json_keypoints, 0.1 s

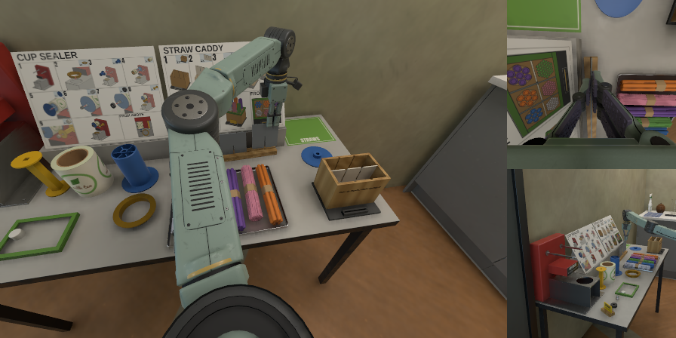R 844 -191 150, 0 0 -100, -100 -2 0, 2. Base. Camera 235 -14 551, 69 -12 -72, -17 -98 0
{"arm": {"points": [843.9, -191.1, 269.6, 855.3, -190.5, 149.6, 833.4, -190.9, 149.6]}, "base": [0.0, 0.0, 0.000]}

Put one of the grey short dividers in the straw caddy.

{"arm": {"points": [815.5, -204.4, 307.4, 826.0, -204.6, 187.4, 806.1, -202.4, 187.3]}}
